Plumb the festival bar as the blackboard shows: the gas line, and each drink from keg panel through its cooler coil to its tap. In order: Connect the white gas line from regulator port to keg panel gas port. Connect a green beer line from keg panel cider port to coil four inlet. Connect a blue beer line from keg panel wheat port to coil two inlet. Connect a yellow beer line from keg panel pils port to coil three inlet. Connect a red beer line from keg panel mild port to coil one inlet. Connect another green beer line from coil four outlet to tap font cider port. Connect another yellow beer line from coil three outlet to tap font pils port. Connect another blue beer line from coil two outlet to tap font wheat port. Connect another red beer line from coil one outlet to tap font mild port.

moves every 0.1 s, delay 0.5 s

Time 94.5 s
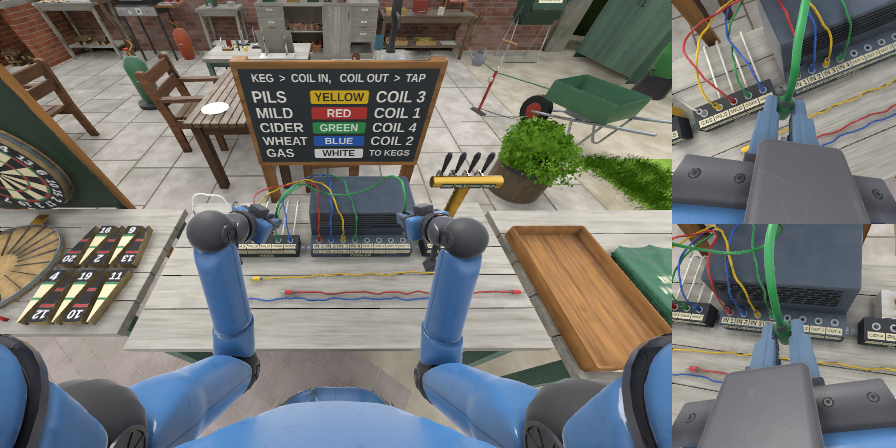C550 R548624359479561576596498528015e559653267 L465624356525568569587516453015e449652271 E500550

L501500501
L500500499
hold
L500499500500500499500
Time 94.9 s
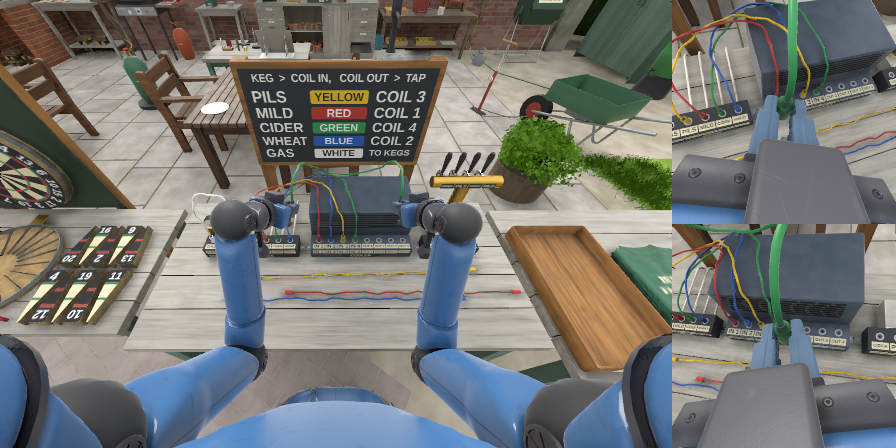C550 R546620364479561577596500527015e558651274 L474620363529561573593502462015e453650275 E500550

L500500500
B500499500
R500499500 B503492500
B509478500
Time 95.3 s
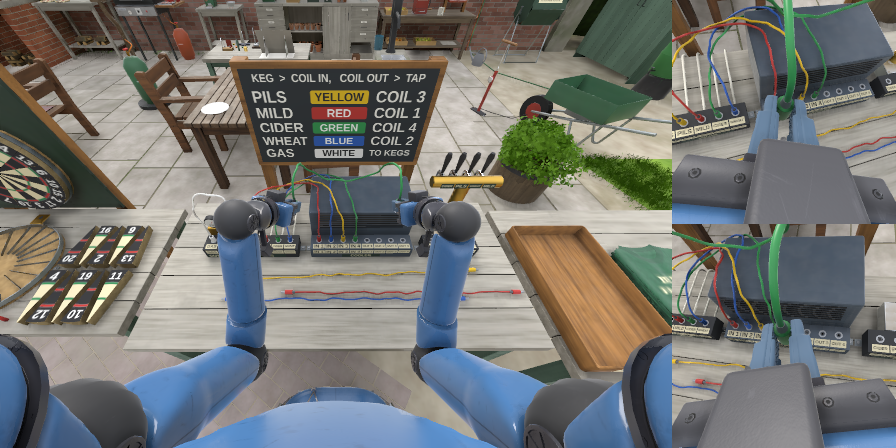C550 R546620365479560577596499527015e558651275 L475620364529561574593500463015e453650275 E500550

B515463501
B518454501
B519451501
B517454500
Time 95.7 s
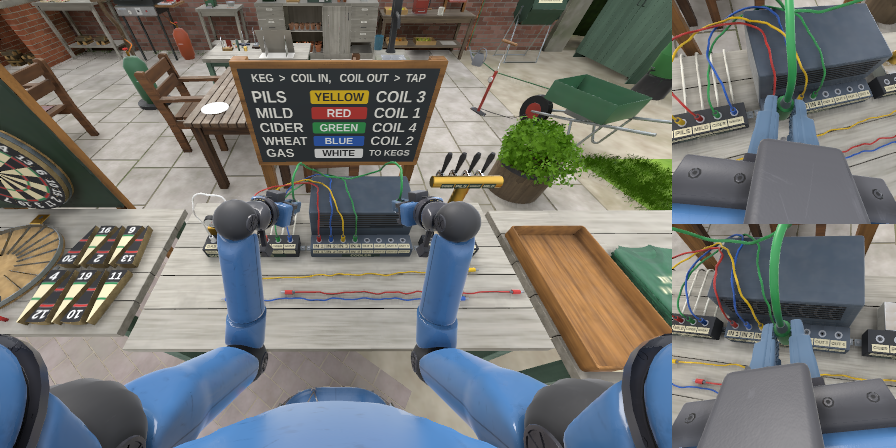C550 R546620365479560577596499527015e559651275 L475620364530560574593499463015e454650275 E500550

B514464500
B508479501
L489498496501500499500
hold
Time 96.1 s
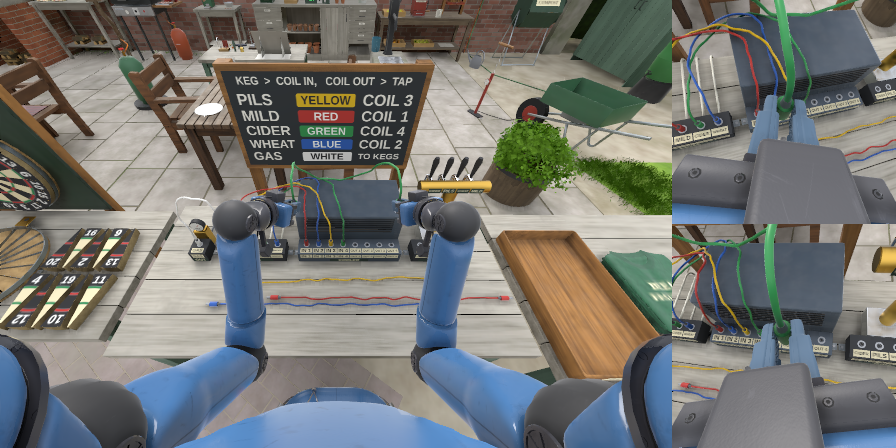C550 R546620365479560577596500527015e558651275 L475620364530560574593500463015e453650275 E500550

hold
hold
hold
hold
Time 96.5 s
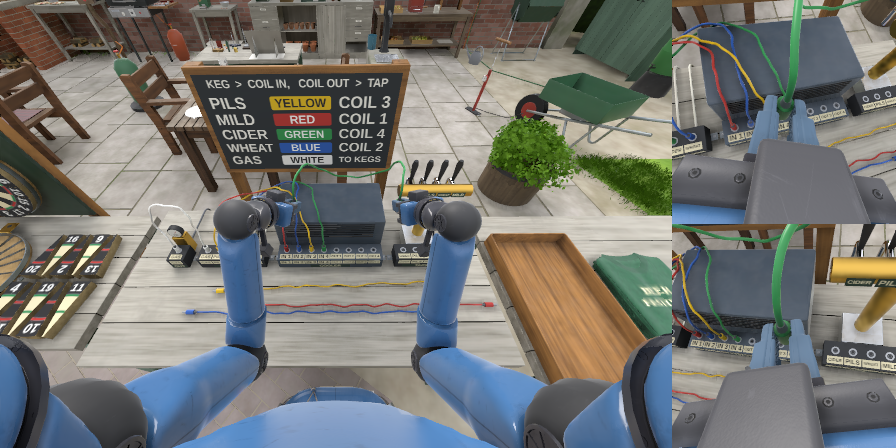C550 R545620365478560577596500527015e556650274 L474620364529561574593500463015e451650274 E500550

R504501501
hold
hold
L497499498
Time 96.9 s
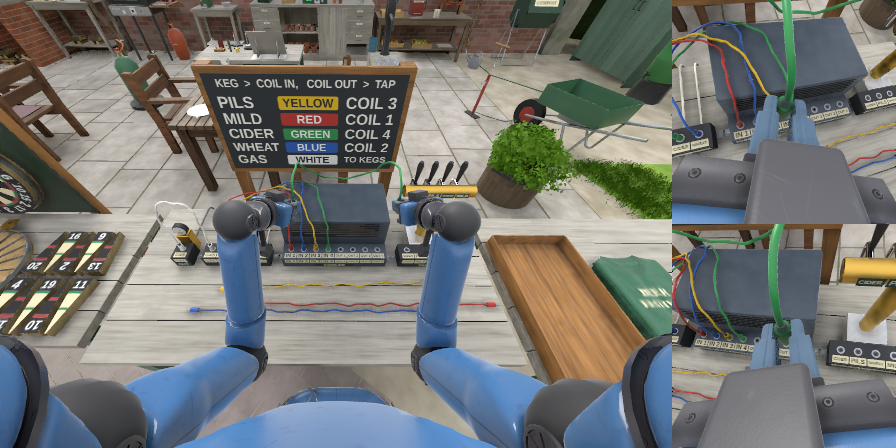C550 R546619365479560577596499527015e559651275 L475620364530560574593500463015e454650275 E500550

hold
R502501502 L502501502
R502507509 L502507510
R501515517 L501515517
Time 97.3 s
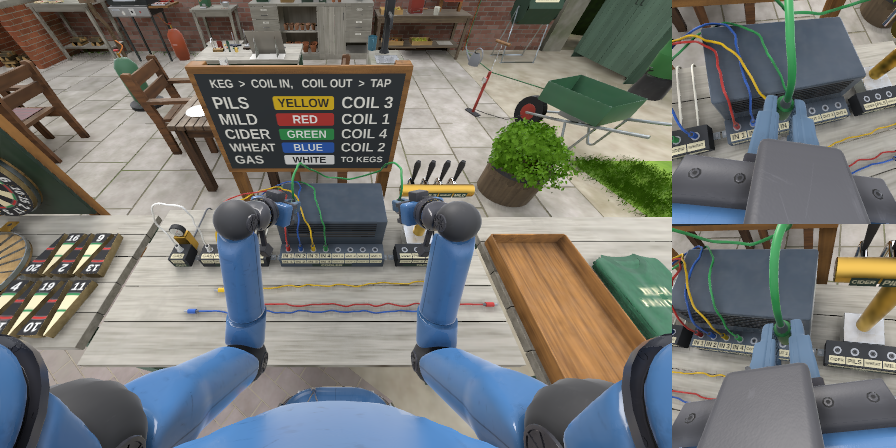C550 R546620365478560577596500527015e558651275 L475620364529560574593500463015e453650275 E500550

R500529518 L499529518
R499542514 L498542515
R499548509 L499548510
R500549505 L500549506
